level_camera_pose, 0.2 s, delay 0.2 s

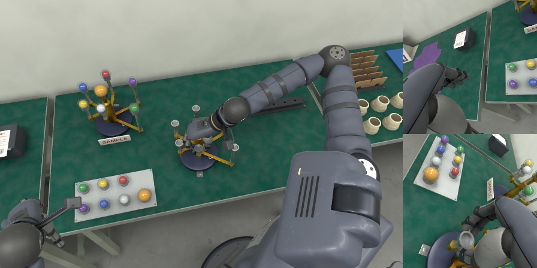R -5 847 479, 0 100 0, -100 0 5, 21, tips 16 27 124, 24 64 125, 6 63 125, -10 42 56, -22 42 51. L -355 696 186, 0 100 0, 67 0 -74, 96, tips 15 12 123, 21 -106 124, 4 -106 125, -13 -107 122, -28 -104 102. Base. Camera 1008, 1 85 53, 100 -1 0
R499712370500600500400500505021t500500500i500500500m500500500r500500500l500500500 L411674296500600500567500426096t500500500i500500500m500500500r500500500l500500500 B500500500

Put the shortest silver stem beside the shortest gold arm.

R499712370500600500400500505032t499494500i500507500m500507500r500500501l500499502
